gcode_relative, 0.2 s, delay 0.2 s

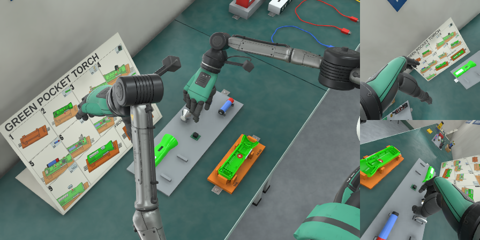R 591 -95 54, -1 4 -100, -15 99 4, 27, tips 15 17 125, 15 76 126, 7 43 74, -10 40 66, -22 39 60. L 548 258 374, 0 0 -100, -100 0 0, 96, tips 15 12 123, 21 -106 124, 4 -106 125, -12 -107 122, -28 -104 102. Camera 47 624 1157, 41 -47 -79, -75 -66 1

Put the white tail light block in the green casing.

T1 G91 G1 X5.0 Y-3.4 Z5.9 A0.5 B0.0 C-14.2 S19.5
T1 M100 (thumb) 0.0 -0.5 0.0
T1 M100 (index) 0.1 0.4 0.0
